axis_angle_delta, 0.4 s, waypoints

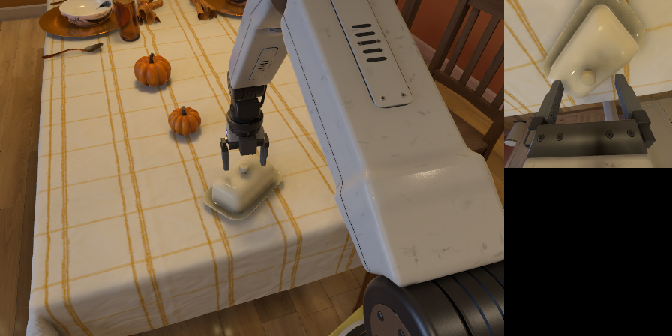R 583 -203 91, 0 0 -100, -46 -89 0, 68. Camera 107 182 658, 55 -47 -69, -63 -77 2

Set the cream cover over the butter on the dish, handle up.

position: -2.2 1.0 6.5; rotation: 0.95 0.09 -0.29 0.1
